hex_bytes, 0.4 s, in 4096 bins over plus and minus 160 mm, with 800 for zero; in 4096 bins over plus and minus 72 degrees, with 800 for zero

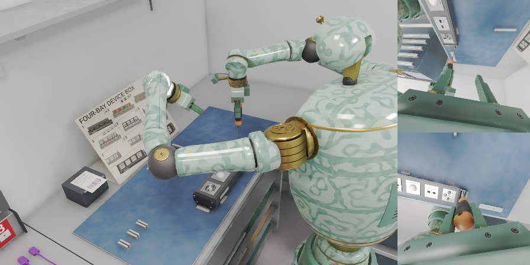R 99 692 1138, 0 100 1, 9 -1 100, 33. L -64 619 1064, 50 73 46, -68 0 73, 55. Base. Camera 904, -4 56 83, 100 8 0

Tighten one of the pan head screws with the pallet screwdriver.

7F48058018007FED50FFF8008008008008008007F1800800800
